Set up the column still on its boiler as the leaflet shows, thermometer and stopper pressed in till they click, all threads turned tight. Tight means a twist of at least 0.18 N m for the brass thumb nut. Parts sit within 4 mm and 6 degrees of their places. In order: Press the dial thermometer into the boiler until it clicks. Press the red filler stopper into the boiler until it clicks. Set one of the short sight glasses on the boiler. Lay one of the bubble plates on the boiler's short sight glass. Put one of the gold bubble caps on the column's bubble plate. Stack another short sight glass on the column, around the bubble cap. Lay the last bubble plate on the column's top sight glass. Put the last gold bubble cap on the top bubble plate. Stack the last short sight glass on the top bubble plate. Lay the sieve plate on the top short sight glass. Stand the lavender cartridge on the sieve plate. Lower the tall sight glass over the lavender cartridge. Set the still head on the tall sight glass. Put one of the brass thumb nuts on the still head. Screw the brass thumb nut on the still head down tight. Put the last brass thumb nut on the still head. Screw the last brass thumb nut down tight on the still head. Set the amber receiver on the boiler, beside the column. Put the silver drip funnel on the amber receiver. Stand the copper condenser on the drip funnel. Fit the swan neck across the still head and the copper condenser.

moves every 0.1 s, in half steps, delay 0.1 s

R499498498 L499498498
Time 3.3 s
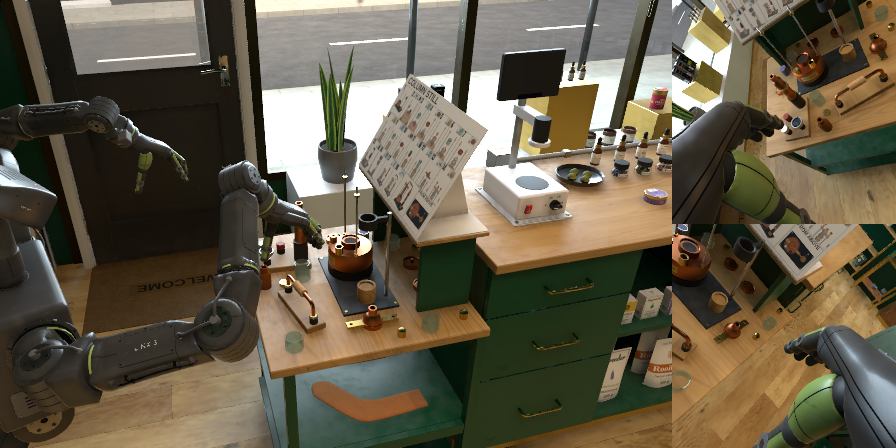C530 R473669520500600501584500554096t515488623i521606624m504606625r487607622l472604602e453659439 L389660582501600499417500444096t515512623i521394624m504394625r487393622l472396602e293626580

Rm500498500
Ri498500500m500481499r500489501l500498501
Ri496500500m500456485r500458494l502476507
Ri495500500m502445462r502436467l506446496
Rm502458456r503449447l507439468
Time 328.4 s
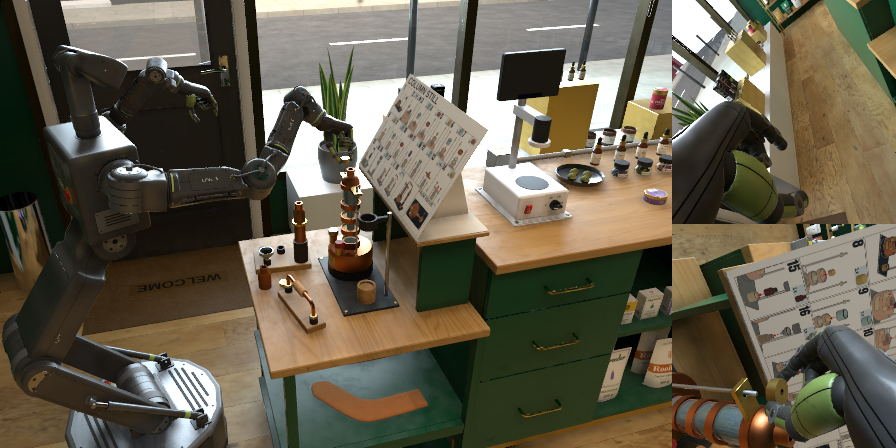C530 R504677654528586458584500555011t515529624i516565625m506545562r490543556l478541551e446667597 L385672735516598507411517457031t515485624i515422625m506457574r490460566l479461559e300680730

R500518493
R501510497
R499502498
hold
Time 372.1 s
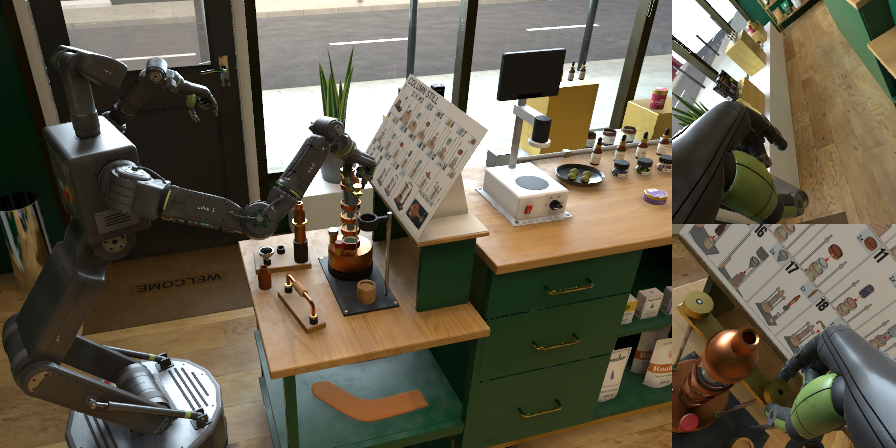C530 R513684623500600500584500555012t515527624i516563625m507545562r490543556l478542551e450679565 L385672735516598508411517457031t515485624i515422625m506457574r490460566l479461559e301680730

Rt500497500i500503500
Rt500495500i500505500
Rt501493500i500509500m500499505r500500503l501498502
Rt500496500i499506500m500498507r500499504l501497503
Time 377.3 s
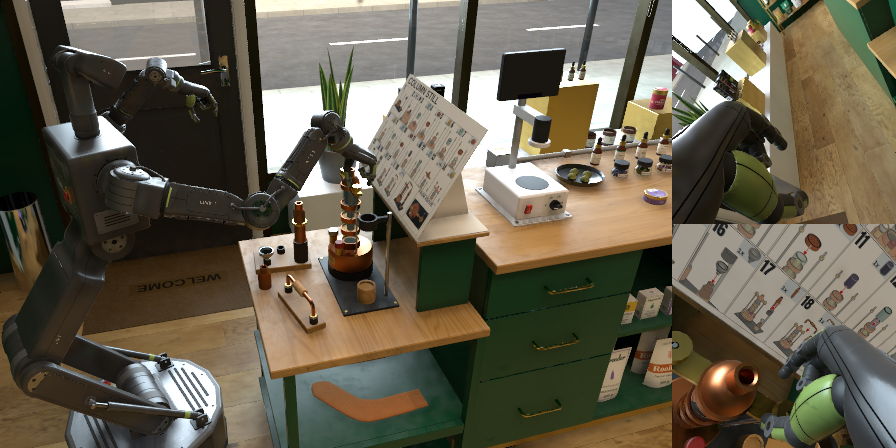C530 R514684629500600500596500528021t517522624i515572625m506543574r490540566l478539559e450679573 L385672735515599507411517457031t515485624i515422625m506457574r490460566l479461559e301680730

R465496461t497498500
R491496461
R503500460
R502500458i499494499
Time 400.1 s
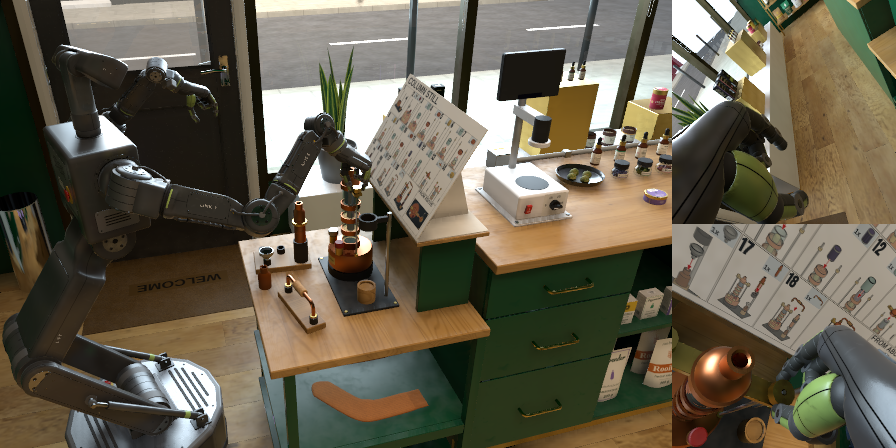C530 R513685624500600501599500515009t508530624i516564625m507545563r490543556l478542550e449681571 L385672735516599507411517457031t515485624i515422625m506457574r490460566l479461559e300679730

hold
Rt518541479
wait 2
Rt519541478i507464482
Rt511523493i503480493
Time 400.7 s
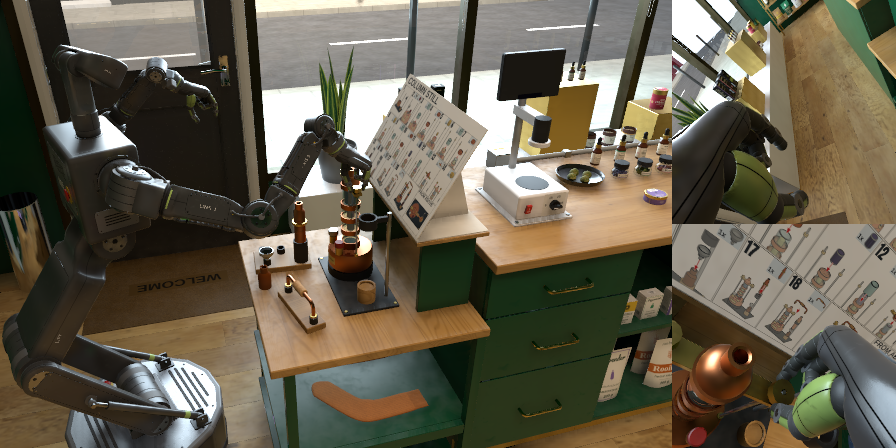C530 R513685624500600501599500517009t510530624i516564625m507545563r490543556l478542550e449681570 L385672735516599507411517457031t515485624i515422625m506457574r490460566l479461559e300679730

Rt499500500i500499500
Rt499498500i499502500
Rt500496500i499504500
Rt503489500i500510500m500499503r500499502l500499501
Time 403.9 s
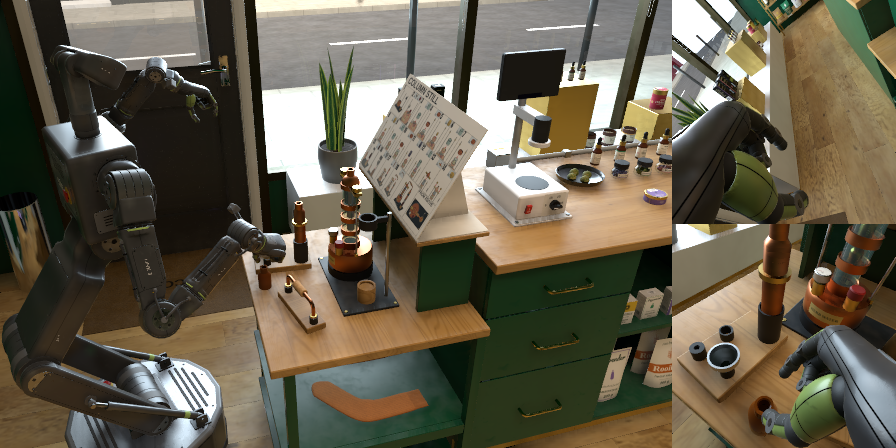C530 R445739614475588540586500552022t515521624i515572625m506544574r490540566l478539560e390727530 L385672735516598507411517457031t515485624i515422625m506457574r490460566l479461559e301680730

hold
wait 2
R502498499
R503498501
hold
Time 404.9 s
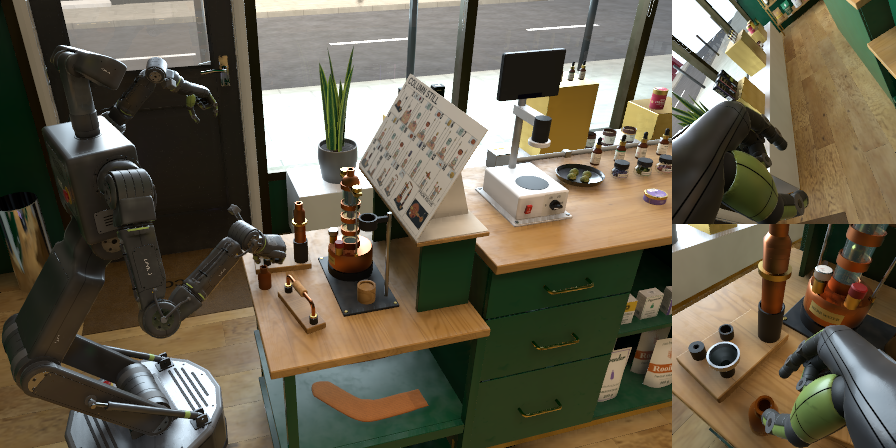C530 R446739615476588540586500552022t515521624i515572625m506544574r490540566l478539560e390726530 L385672735516598508411517457031t515485624i515422625m506457574r490460566l479461559e301680730

R490546507504496502500
R485550507504496502500
R487540506504496502500
R493522504
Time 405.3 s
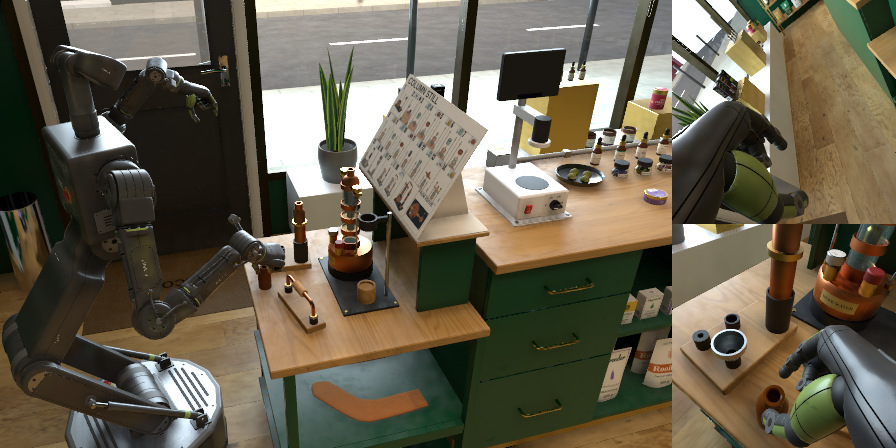C530 R444748616473587542584500554022t515521624i515572625m506544574r490540566l478539560e386727530 L385672735516598508411517457031t515485624i515422625m506457574r490460566l479461559e301680730

hold
hold
R501498497t500505500i499495500
hold
Ri500495500
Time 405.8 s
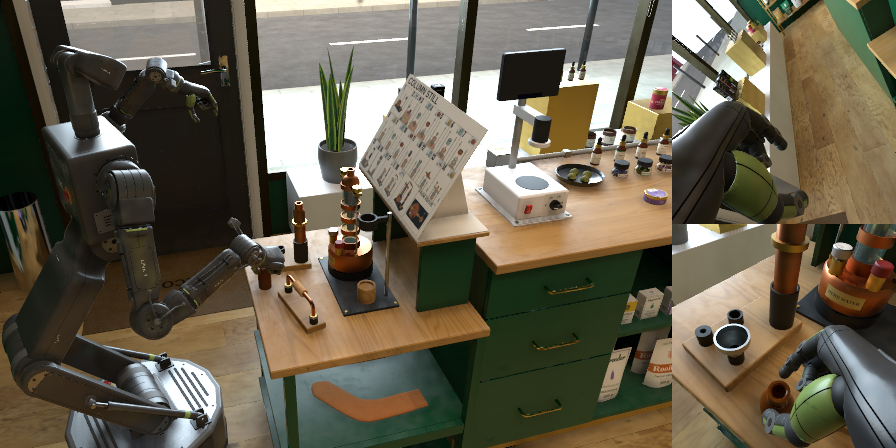C530 R444749617473587542584500555019t515523624i515570625m506544574r490540566l478539560e385728530 L385672735516598508411517457031t515485624i515422625m506457574r490460566l479461559e301680730

Rt500504500i500494500
Ri500494500
Rt500503500i500494500
Rt500504500i501494500
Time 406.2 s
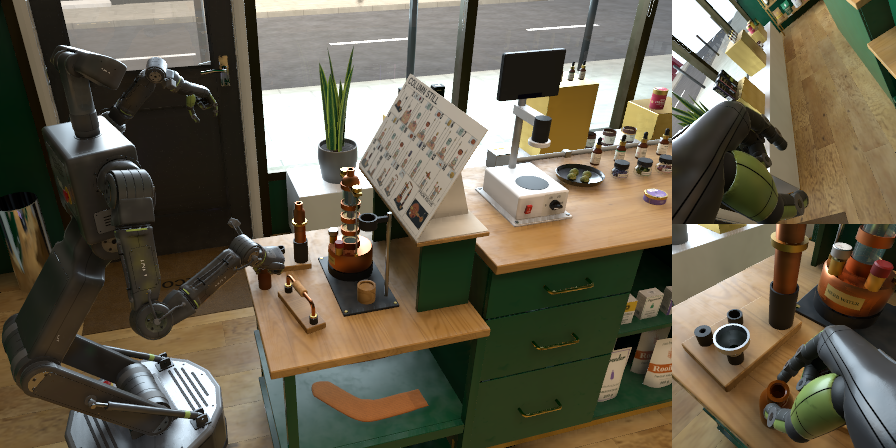C530 R444749616473587542584500555012t515527624i515564626m506543574r490540566l478539560e385728530 L385672735516598508411517457031t515485624i515422625m506457574r490460566l479461559e301680730

Rt500503500i501496499
Rt501510497i502489496m500500498r500500498l500500498
Rt502517494i503482493m500500497r500500497l501500497
Rt502520494i503481493m500500497
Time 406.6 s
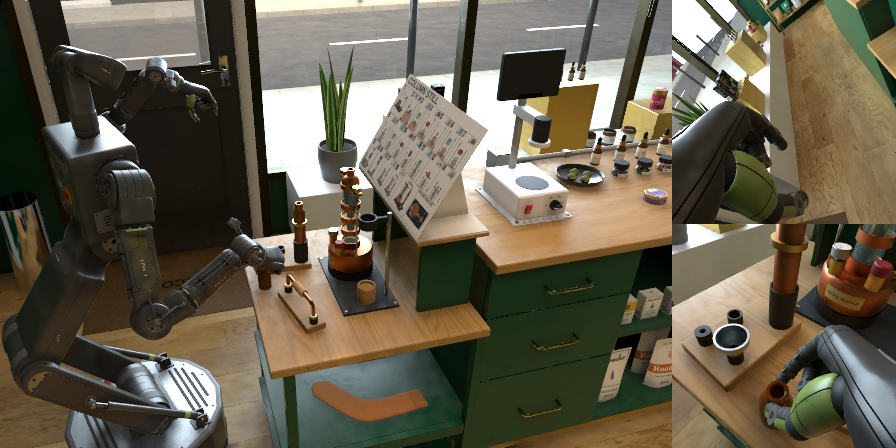C530 R444749616473587542584500555010t515528624i516561625m506544573r490540565l478539559e385728530 L385672735516598508411517457031t515485624i515422625m506457574r490460566l479461559e301680730

Rt502520494m500500497r500500497l501501497
Ri503481493m500500497r500500497
Rm500500497l501501498
Rm500500497r500500497l500500498
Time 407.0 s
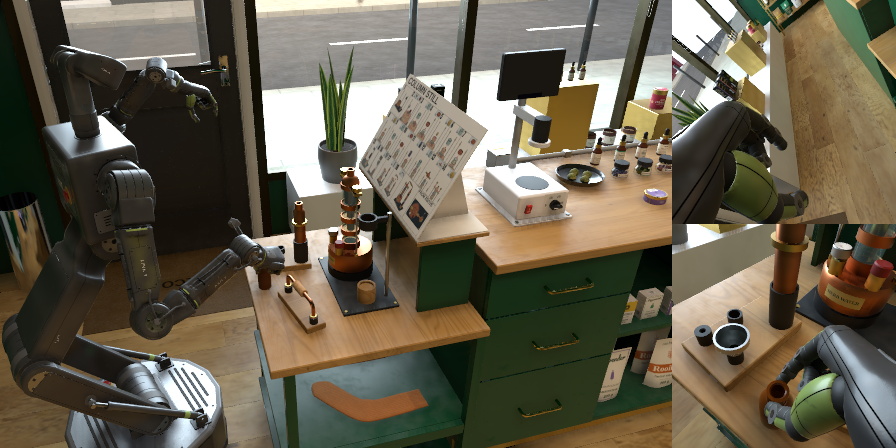C530 R444749616473587542584500555009t515529624i516561625m507544569r490540561l479540555e385728530 L385672735516598508411517457031t515485624i515422625m506457574r490460566l479461559e301680730

R500496500
R507478500500502500500m500500497r500501497l500500498
R521458503502506499500e520504516
R547448506504512499500m500500497r500501498l500501498
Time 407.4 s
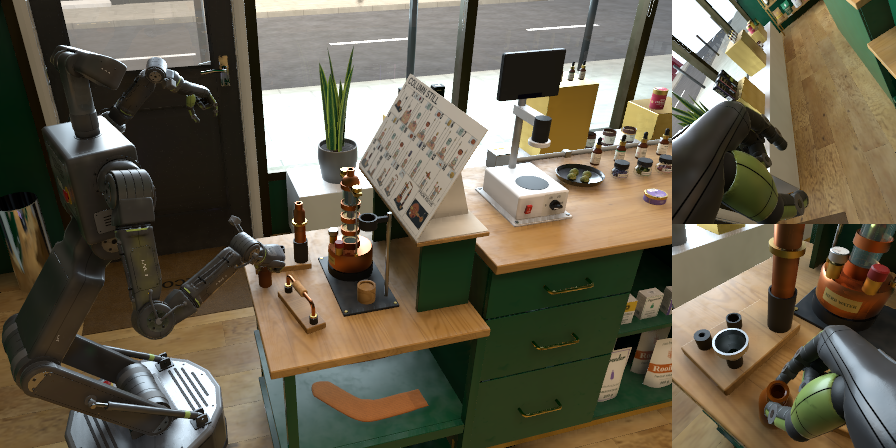C530 R446745617474587543585500553009t515529624i516561625m507544566r490541558l479540553e387728531 L385672735516598508411517457031t515485624i515422625m506457574r490460566l479461559e301680730

R574448507506518501500
R592454498506522501500
R598464486507522500500m500501498r499501499l500501499
R601470472507522500500
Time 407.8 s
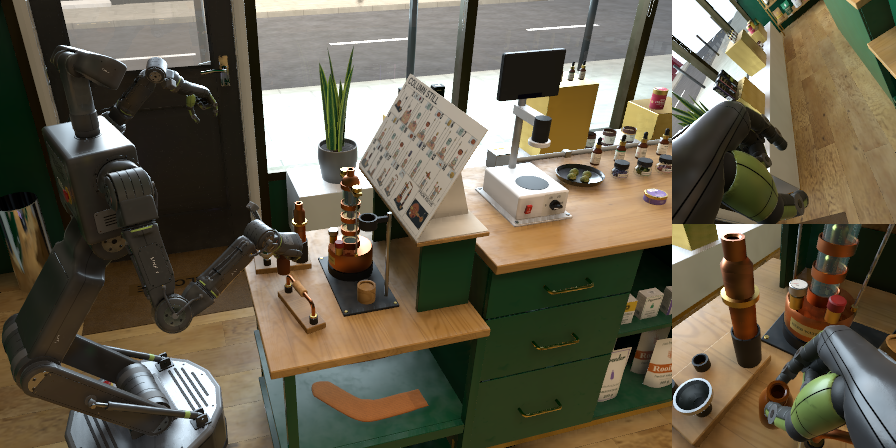C530 R464736617480584550592498540009t515529624i516561625m507544563r490542557l478541551e399727538 L385672735516598507411517457031t515485624i515422625m506457574r490460566l479461559e301680730

R599476462504522499500
R600480452503522501500
R597484447503520501500
R597486447500518500500
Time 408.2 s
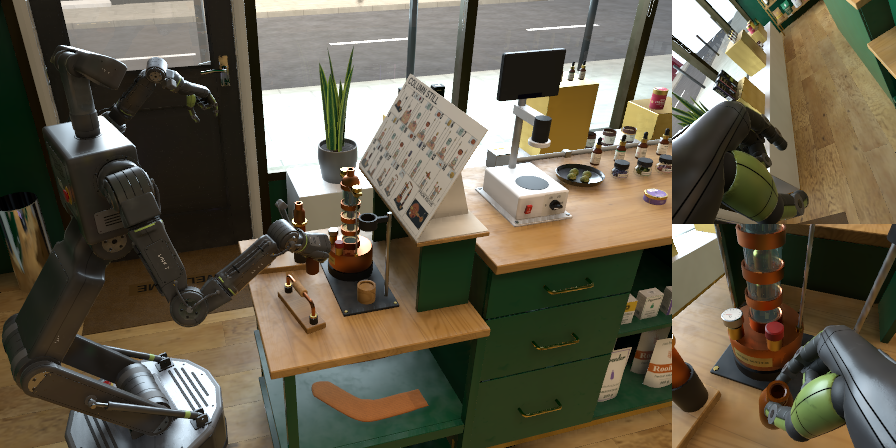C530 R486732608487582555597498525009t515529624i516561625m507545562r490542556l478542551e409723539 L385672735516598508411517457031t515485624i515422625m506457574r490460566l479461559e301680730

R597488451497518499500
R598492460494516499500
R597496470493514500500
R586500482493510500500
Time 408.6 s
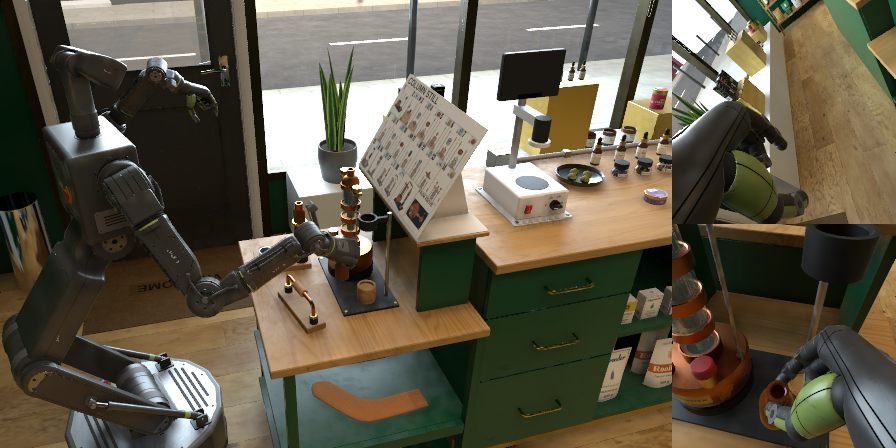C530 R508730599493584554599500514009t515529624i516561625m507545562r490542556l478542551e421717542 L385672734516598508411517457031t515485624i515422625m506457574r490460566l479461559e301680730

R571506492492508498500
R551512498493506500500
R532514501494504499500
R511508502
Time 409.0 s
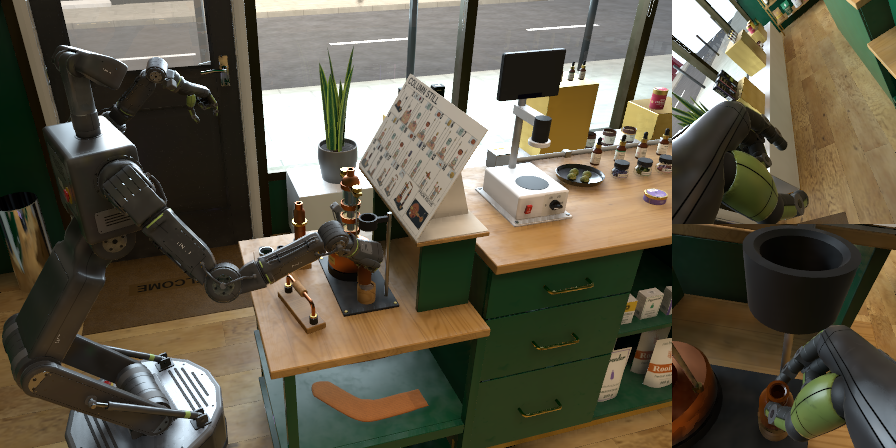C530 R520733598494586550599501510009t515529624i516561625m507545562r490542556l478542551e429711547 L385672735516598508411517457031t515485624i515422625m506457574r490460566l479461559e300679730

R501500502
hold
hold
hold
hold
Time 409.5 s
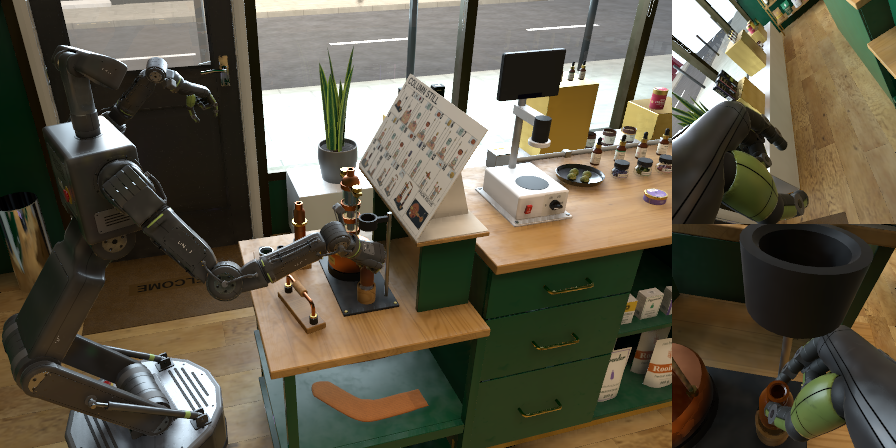C530 R520733598495587550600500510009t515529624i516561625m507545562r490542556l478542551e429711548 L385672735515599508411517457031t515485624i515422625m506457574r490460566l479461559e300679730

R497498499
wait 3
R499498498
R498500497498500501500
R497500495
R498500497
R499502498
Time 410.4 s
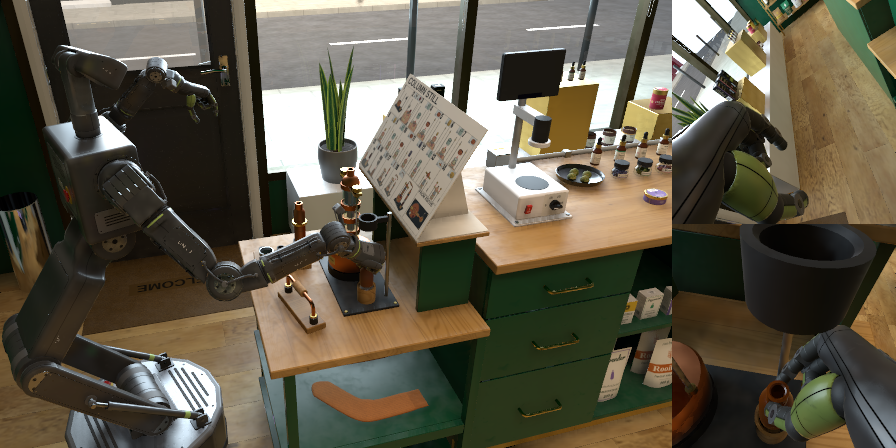C530 R520734598495587549600501510009t515529624i516561625m507545562r490542556l478542551e429712547 L385672735516599508411517457031t515485624i515422625m506457574r490460566l479461559e300679730

R497504499
R497506499
R497508499
R499508498
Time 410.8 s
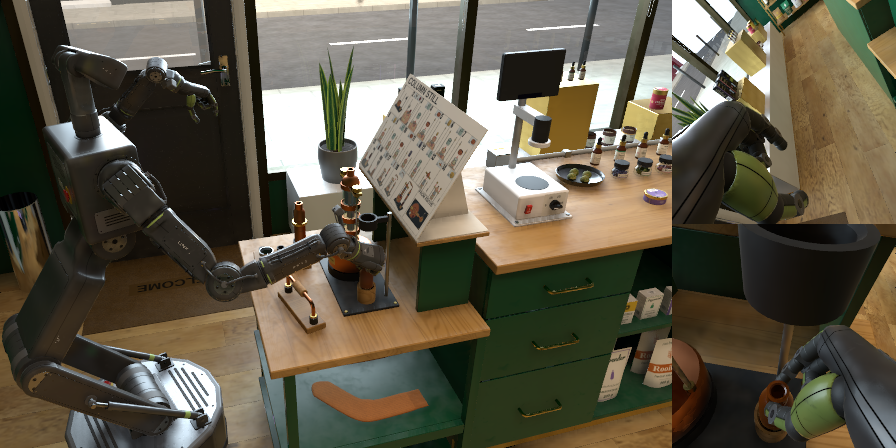C530 R520736598495587549600501510009t515529624i516561625m507545562r490542556l478542551e428712548 L385672734516599508411517457031t515485624i515422625m506457574r490460566l479461559e300679730

R499506498t503520494i503482494r500501499
R499506498
R497506499
R497510499
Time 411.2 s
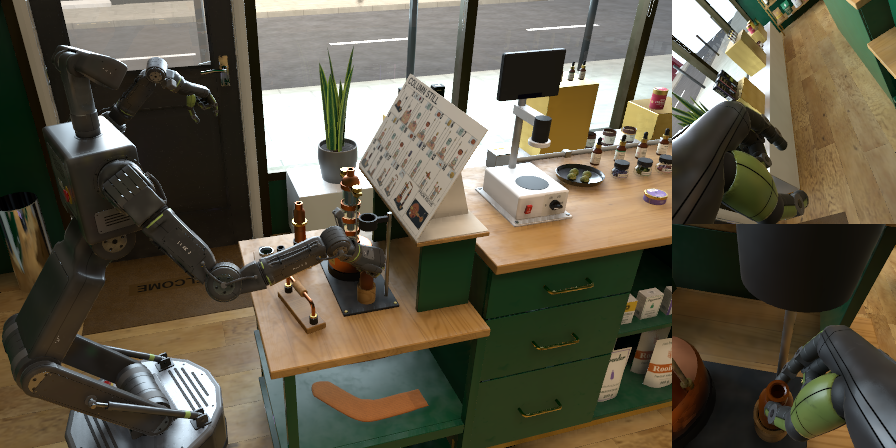C530 R520737598495587549600500510009t516529624i516561626m507545562r490543556l478542551e428712548 L385672734516598508411517457031t515485624i515422625m506457574r490460566l479461559e300679730

R497498499
R497496499
R500498500
hold
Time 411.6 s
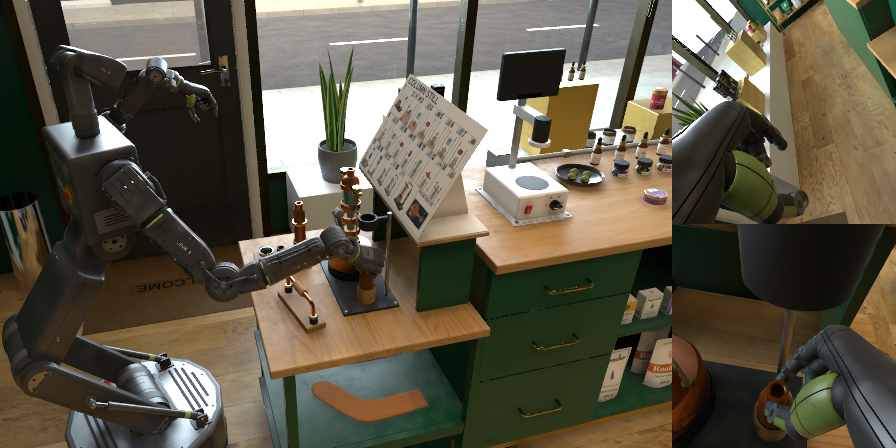C530 R520737598495587549600501510009t516529624i516561626m507545562r490543556l478542551e428712548 L385672735515599507411517457031t515485624i515422625m506457574r490460566l479461559e301680730

hold
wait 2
Rt501515496i502485495
Rt500505499i500495499
Rt500499500i500501500
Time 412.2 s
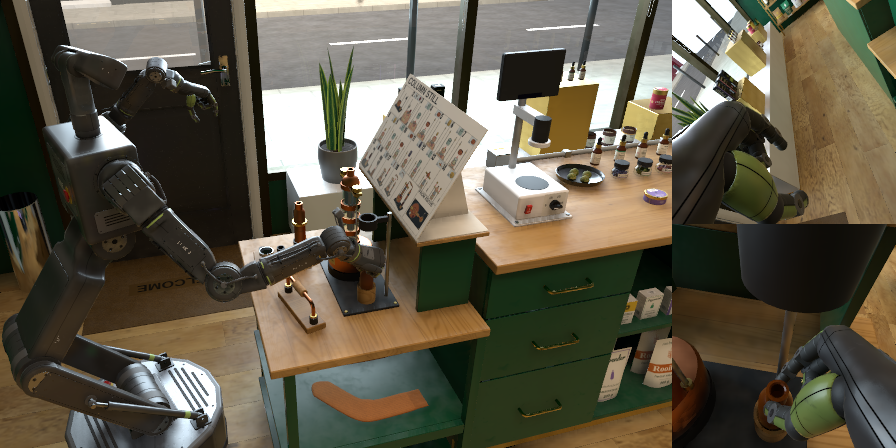C530 R520737598495587549600501510010t516528624i516562626m507545562r490543556l478542551e428712548 L385672735516598508411517457031t515485624i515422625m506457574r490460566l479461559e301680730

Rt500497500i500503500
Rt500495500i500505500
Rt500492500i500511500m500499505r500498504l500499504
R497498499t499494500i499508500m500499506r500499503l500499503
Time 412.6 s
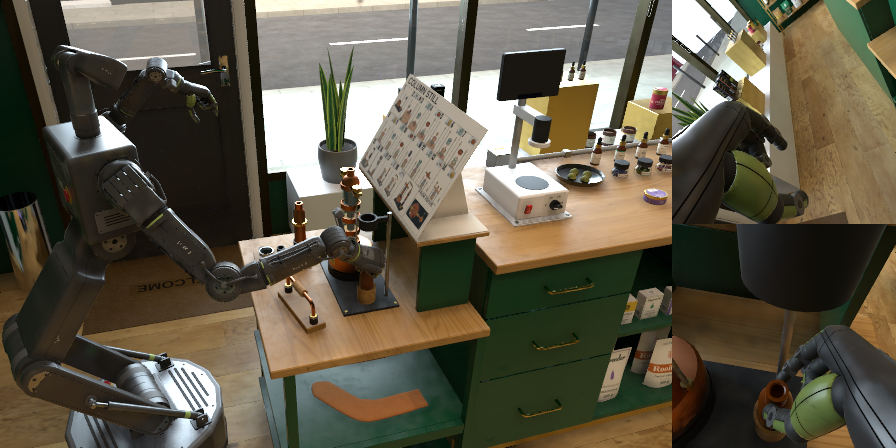C530 R520737598495587549600501510018t516523624i516568626m507545563r490542556l478541551e428712548 L385672735515599508411517457031t515485624i515422625m506457574r490460566l479461559e301680730

Rt499498500m500500506r500498507l501498506
Rt499501500m499500506r500499504l501499503
Ri500499500m499500506l500500503
R499494498m500499504r500500502l500500502
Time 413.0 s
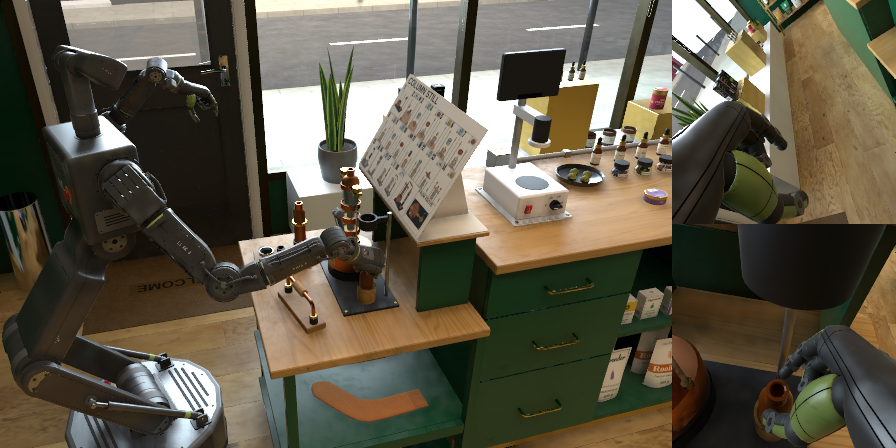C530 R520737598495587549600501510022t515521624i515573626m506544571r490540562l478540557e428712548 L385672734516598508411517457031t515485624i515422625m506457574r490460566l479461559e300679730

R500482488503498501500m500500502r500500502
R499468477506496498500m500500501r500500502
R490454466508492497500m500500501r500500502l501500501
R474448464508488497500t500499500i500502499r500500502
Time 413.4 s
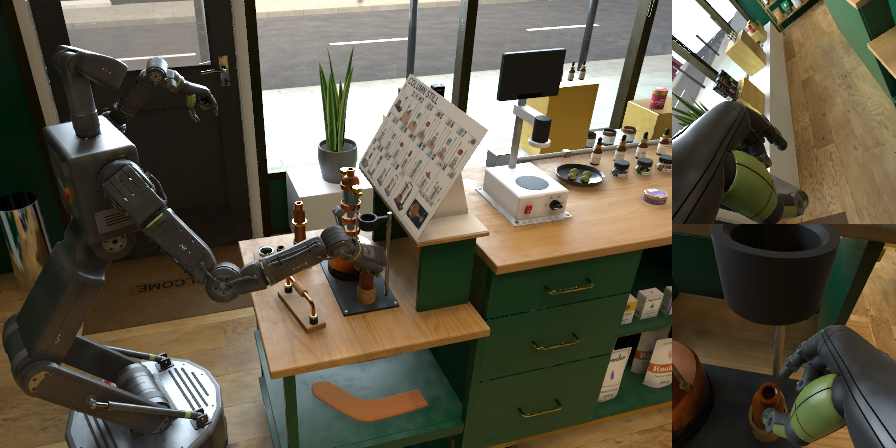C530 R519731594494585552599499513021t515521624i515572626m506543574r490540565l478540558e428711544 L385672735516599508411517457031t515485624i515422625m506457574r490460566l479461559e300679730

R444458479511486498500
R414478503512482500500t500495500i500505500
R402498525510480501500t500495500i500505500l500499501
R402510540508480502500t500494500i500506500
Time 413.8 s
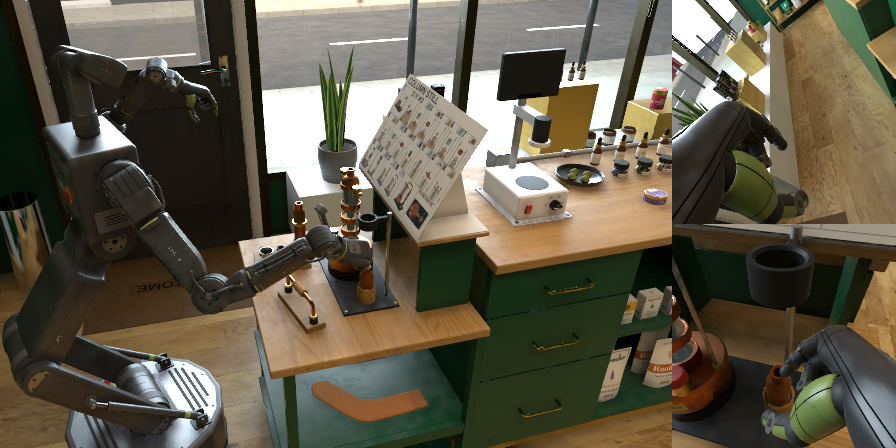C530 R504726593489582557597497525027t515518624i515576625m506543574r490540566l479539559e419715536 L385672734516599508411517457031t515485624i515422625m506457574r490460566l479461559e300680730

R403518549507480503500t500494500i500505500
R407520551507480503500t500495500i500505500
R411520553505480504500t500495500i500505500
R412522555504480502500i500503500
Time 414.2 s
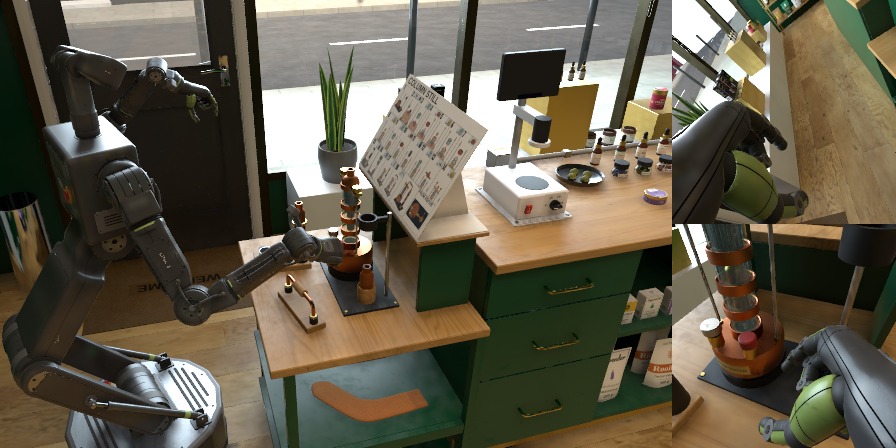C530 R486729603480579558593497536035t515512624i515582625m506543574r490540566l479539560e411721536 L385672735515599507411517457031t515485624i515422625m506457574r490460566l479461559e301680730

R413524557504482502500
R415526560505482504500
R416528562503482505500e464524521
R421530561502482503500e466522525
